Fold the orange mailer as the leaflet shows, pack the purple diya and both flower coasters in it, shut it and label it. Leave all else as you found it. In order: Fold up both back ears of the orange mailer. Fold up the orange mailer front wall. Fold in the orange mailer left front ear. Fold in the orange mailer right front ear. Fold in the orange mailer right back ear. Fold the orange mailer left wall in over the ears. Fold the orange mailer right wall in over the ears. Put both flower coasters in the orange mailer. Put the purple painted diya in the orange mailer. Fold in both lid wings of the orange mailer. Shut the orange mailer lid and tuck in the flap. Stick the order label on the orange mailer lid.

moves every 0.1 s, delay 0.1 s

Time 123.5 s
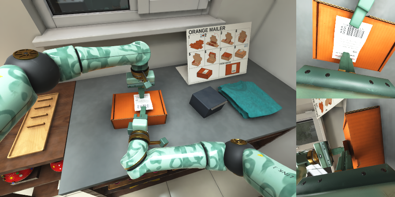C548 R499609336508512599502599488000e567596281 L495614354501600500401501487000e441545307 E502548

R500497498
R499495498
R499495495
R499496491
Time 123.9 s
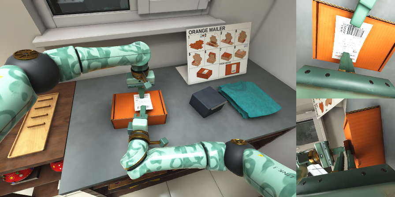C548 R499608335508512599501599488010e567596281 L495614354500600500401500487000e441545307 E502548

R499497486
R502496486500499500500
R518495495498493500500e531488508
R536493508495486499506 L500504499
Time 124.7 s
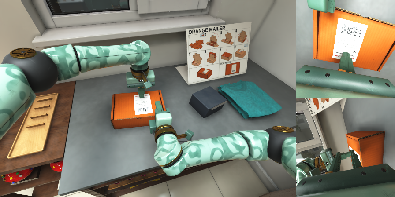C548 R515603336487524596505597476032e593582285 L495612352500600500401500487000e439543307 E502548

R535486531476496497500 L502508477
R534485531476497498511 L501514489
R530485527479497499500 L500511496
R524487522483498499500 L500503499
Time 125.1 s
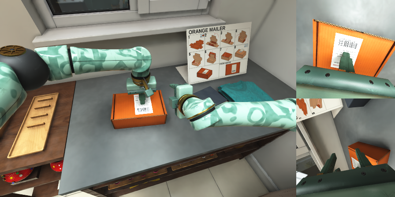C548 R530597349482554582510584447060e610558288 L496614344500600500401500487000e436543307 E502548

R514493512490499499500 L500496497
L500488492
R500499500499500500500 L502488481
L504497471
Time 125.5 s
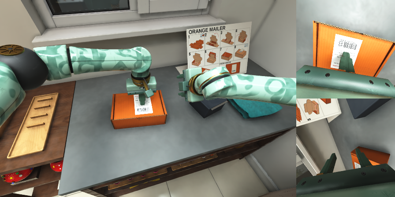C548 R537594355481566572512575434060e613549286 L496612343500600500401500487000e435541307 E502548

L503509478
L501515490
L500512496
hold
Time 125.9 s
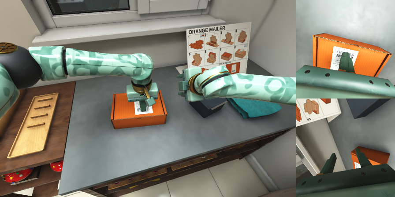C548 R536594355481567572512574434060e613549287 L497614335500600500401500487000e433542307 E502548

hold
hold
hold
L494479498499500500510
L485456498499500500525
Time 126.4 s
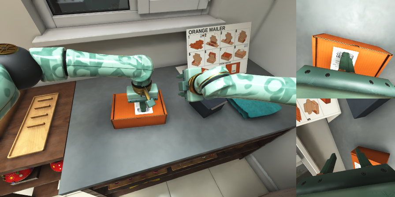C548 R536594355481567572512574434060e613549287 L497615335500600501401500487000e432542307 E502548

L467451499
L450463496499500500520
L440471497
L440474497500500500515
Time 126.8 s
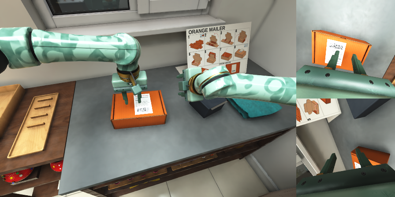C548 R536594355481567572512574434060e613549287 L484598333500600500401500487045e419531303 E502548

L446477496500500501500
L455480496
L473488498
hold
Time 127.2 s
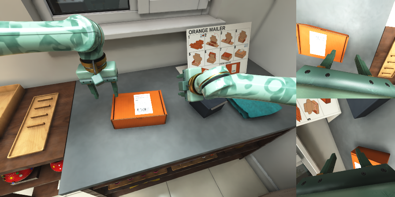C548 R536594355481567572512574434060e613549287 L462589332500600500401500487060e401526293 E502548

hold
hold
hold
hold
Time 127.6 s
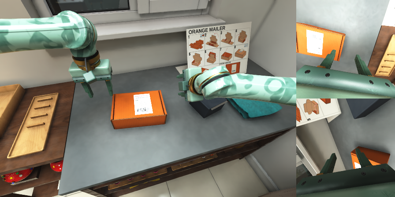C548 R536594355481567572512574434060e613549287 L460588332500600500401500487060e399526292 E502548

hold
hold
hold
hold
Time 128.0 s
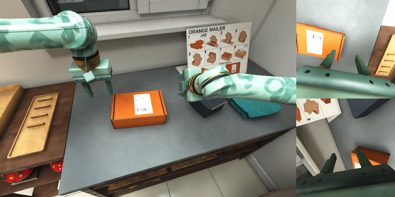C548 R536594355481567572512574434060e613549287 L460588332500600500401500487060e399526292 E502548

hold
hold
hold
hold
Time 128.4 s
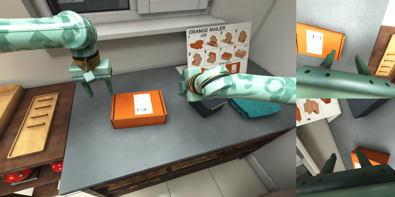C548 R536594355481567572512574434060e613549287 L460588332500600500401500487060e399526292 E502548

done
